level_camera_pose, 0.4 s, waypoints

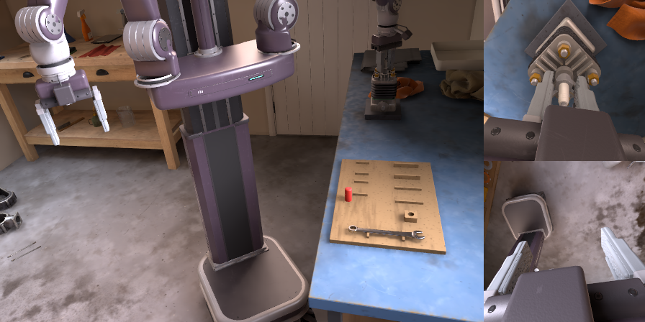R -394 340 764, 0 100 0, -93 0 -37, 94. L 463 525 1427, 0 100 0, 95 0 30, 30. Base. Camera 706, -7 51 86, 99 13 0
R401585441500600500407500463094 L616631607500600500595500530030 B500500500

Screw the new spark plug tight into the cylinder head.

L616631607500600500537500593000
